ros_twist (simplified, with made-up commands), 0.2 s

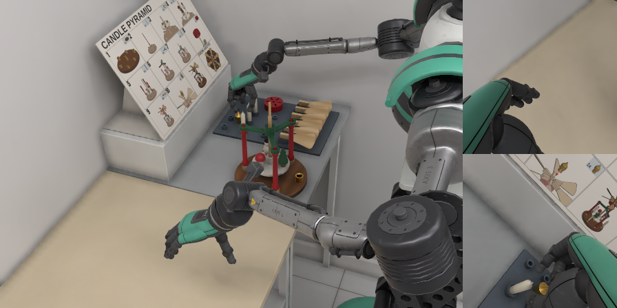R 572 -318 103, 0 -1 -100, 99 13 0, 15, tips 15 25 124, 15 68 126, 6 43 75, -10 40 66, -22 39 60. L 406 358 227, -1 0 -100, -100 0 1, 96, tips 15 12 123, 21 -106 124, 4 -106 125, -13 -107 122, -28 -104 102. Base. Camera 45 1028 1075, 31 -72 -62, -93 -35 -6

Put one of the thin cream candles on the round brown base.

right_twist: {linear: {x: -0.001, y: 0.005, z: -0.062}, angular: {x: 0.00, y: 0.00, z: 0.00}}
right_gripper: {position: 0.015}
right_thumb: {thumb_x: 0.000, thumb_y: 0.000, thumb_z: 0.000}
right_index: {index_x: 0.000, index_y: 0.000, index_z: 0.000}
right_middle: {middle_x: 0.000, middle_y: 0.000, middle_z: 0.000}
right_ring: {ring_x: 0.000, ring_y: 0.000, ring_z: 0.000}
right_little: {little_x: 0.000, little_y: 0.000, little_z: 0.000}
left_twist: {linear: {x: 0.000, y: 0.000, z: 0.000}, angular: {x: 0.00, y: 0.00, z: 0.00}}
left_gripper: {position: 0.096}
left_thumb: {thumb_x: 0.000, thumb_y: 0.000, thumb_z: 0.000}
left_index: {index_x: 0.000, index_y: 0.000, index_z: 0.000}
left_middle: {middle_x: 0.000, middle_y: 0.000, middle_z: 0.000}
left_ring: {ring_x: 0.000, ring_y: 0.000, ring_z: 0.000}
left_little: {little_x: 0.000, little_y: 0.000, little_z: 0.000}
cmd_vel: {linear: {x: 0.000, y: 0.000}, angular: {z: 0.00}}
